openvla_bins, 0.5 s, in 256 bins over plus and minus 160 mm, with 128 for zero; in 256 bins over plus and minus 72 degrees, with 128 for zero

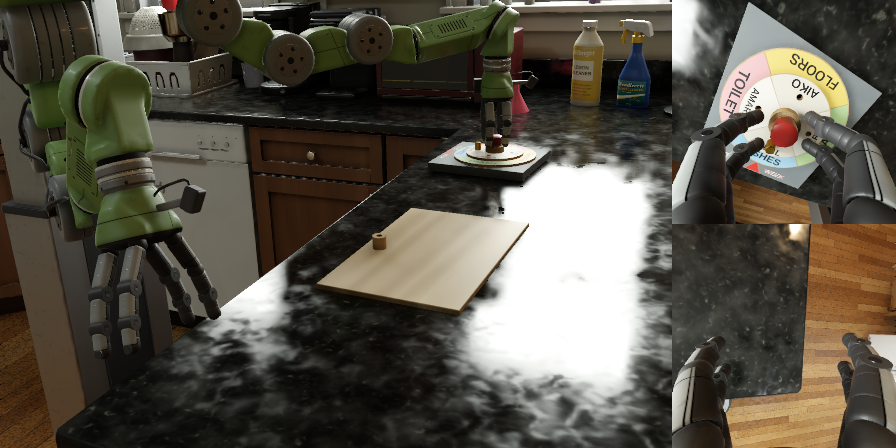R -187 109 783, 23 97 2, -38 11 -92, 126, tips 18 -74 147, 18 74 147, -18 74 147, -18 -74 147. L 361 -197 1655, 5 94 35, -7 35 -93, 44, tips 18 30 147, 18 -30 147, -18 -31 147, -18 30 147. Base. Camera 483, -5 -94 -35

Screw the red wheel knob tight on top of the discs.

128 128 128 128 128 128 255 128 128 128 128 128 128 128 128 128 128 128 128 126 111 122 128 126 125 89 128 128 128 128 128 128 128 128 128 128 128 128 128 128 128
